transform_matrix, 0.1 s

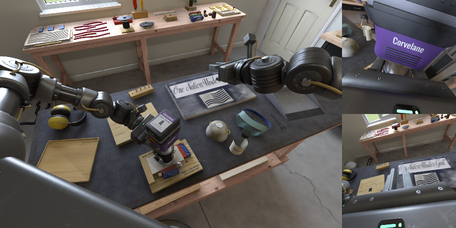R 654 49 332, 63 65 -42, 71 -70 0, 17. L 394 146 144, -21 -94 -25, -98 22 1, 61. Base. Head 20 50. Camera 123 26 669, 60 22 -77, 34 -94 0
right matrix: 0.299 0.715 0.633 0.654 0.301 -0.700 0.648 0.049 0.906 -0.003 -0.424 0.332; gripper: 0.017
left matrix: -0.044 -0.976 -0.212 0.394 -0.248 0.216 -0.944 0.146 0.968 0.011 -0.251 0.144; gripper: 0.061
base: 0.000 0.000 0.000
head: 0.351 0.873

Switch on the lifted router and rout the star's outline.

right matrix: 0.299 0.715 0.633 0.653 0.301 -0.700 0.648 0.050 0.906 -0.003 -0.424 0.333
left matrix: -0.042 -0.978 -0.204 0.397 -0.249 0.208 -0.946 0.153 0.968 0.011 -0.252 0.145; gripper: 0.051
